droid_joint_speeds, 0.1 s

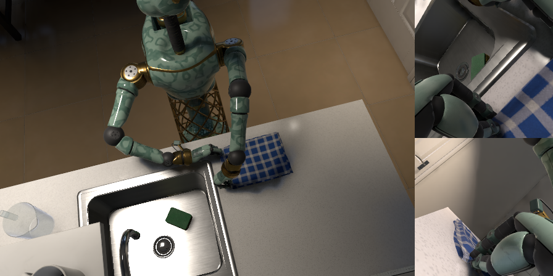R joints 82 34 61 96 37 -29 -146, 361 49 927, 5 69 -72, 5 72 70, 0, tips 10 35 104, 18 40 104, 5 44 106. L joints 116 -6 16 61 12 -42 -83, 488 49 926, 11 26 -96, -13 96 24, 0, tips 13 -29 104, 18 -40 105, 3 -37 106. Torso joints 706. Camera 874 36 2182, -42 -1 -91, 21 97 -11

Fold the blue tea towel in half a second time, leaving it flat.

[-0.07, -0.08, 0.05, -0.05, 0.02, 0.05, -0.03, 1.00, 0.000, 0.000, 0.000, 0.000, 0.000, 0.000, 0.000, 0.000, 0.000, -0.01, 0.04, -0.01, -0.06, -0.02, -0.07, -0.02, 0.99, 0.000, 0.000, 0.000, 0.000, 0.000, 0.000, 0.000, 0.000, 0.000, 0.000]
